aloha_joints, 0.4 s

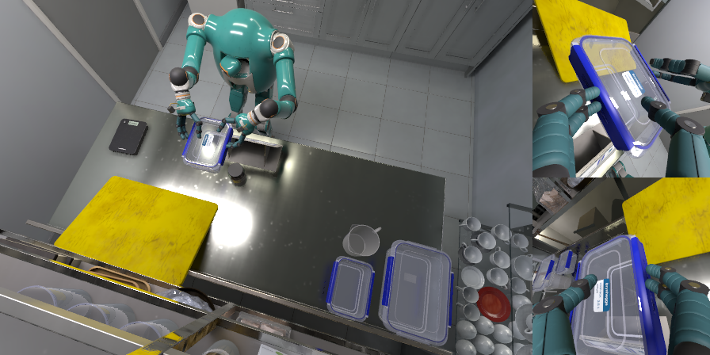R joints 96 4 1 62 18 -91 131, 675 48 1256, 69 37 -62, 6 -89 -46, 68, tips 0 -43 145, 12 42 147, -12 42 147. L joints 78 40 3 73 74 -94 105, 633 182 1245, 48 -70 -53, -45 -72 53, 56, tips 0 37 145, 12 -37 147, -12 -36 147. Torso joints 479. Base. Camera 1092 573 2246, -32 -15 -93, -34 94 -4
[1.360, 0.691, 0.045, 1.274, 1.291, -1.640, 1.824, 0.45, 0.000, 0.037, 0.145, 0.012, -0.037, 0.147, -0.012, -0.036, 0.147, 1.679, 0.067, 0.022, 1.086, 0.315, -1.596, 2.280, 0.54, 0.000, -0.043, 0.145, 0.012, 0.042, 0.147, -0.012, 0.042, 0.147, 0.479, 0.000, 0.000, 0.000]

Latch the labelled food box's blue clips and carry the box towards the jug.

[1.360, 0.679, 0.047, 1.271, 1.306, -1.633, 1.814, 0.33, 0.000, 0.037, 0.145, 0.012, -0.014, 0.143, -0.012, -0.034, 0.147, 1.678, 0.057, 0.023, 1.090, 0.321, -1.587, 2.290, 0.42, 0.000, -0.043, 0.145, 0.012, 0.042, 0.147, -0.012, 0.015, 0.143, 0.479, 0.000, 0.072, -0.006]
